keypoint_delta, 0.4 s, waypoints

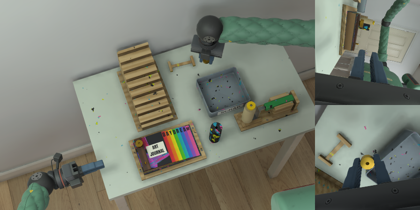R 122 1613 902, 0 100 1, 97 0 -26, 25. L -252 1625 509, 94 0 33, 0 -100 0, 12. Base. Camera 1708, -3 91 41, 100 4 0

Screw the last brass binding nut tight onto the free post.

R450479415523500483477500514 L500500501 B500500500
